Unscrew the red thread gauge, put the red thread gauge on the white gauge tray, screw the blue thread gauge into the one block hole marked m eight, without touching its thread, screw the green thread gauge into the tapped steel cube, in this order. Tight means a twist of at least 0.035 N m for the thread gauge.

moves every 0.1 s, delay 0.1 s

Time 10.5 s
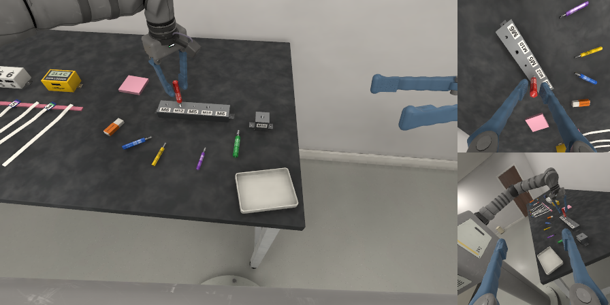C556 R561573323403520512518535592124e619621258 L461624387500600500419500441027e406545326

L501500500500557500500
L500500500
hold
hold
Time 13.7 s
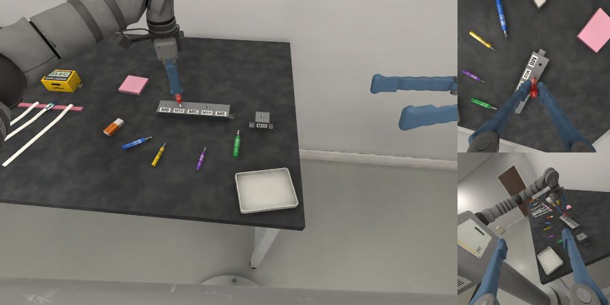C556 R561573323403520512518535592124e619621258 L461624387500600500470500595012e406566325

L500499500500427500500
L500499500500435500500
L500499500501444499500e506522498
L500499500501461499500e506522498
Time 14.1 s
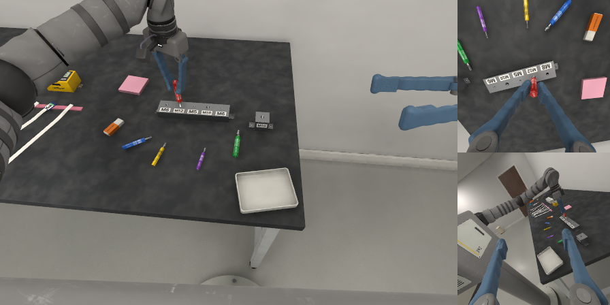C556 R561573323403520512518535592124e619621258 L461624387500600500409500542012e407570325

hold
L500500500500491500500
hold
hold
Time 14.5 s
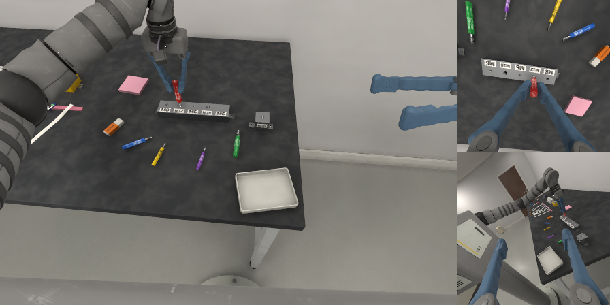C556 R561573323403520512518535592124e619621258 L461624387500600500401500510012e408576324

hold
L500500500500500500515
hold
hold
hold
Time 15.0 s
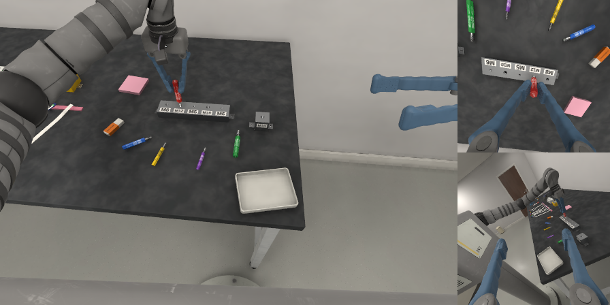C556 R561573323403520512518535592124e619621258 L461624387500600500400500509013e409576324

L500500500500504500500
L500500500500525500500
L500500500500549500500
L500499500500568500500e492477502
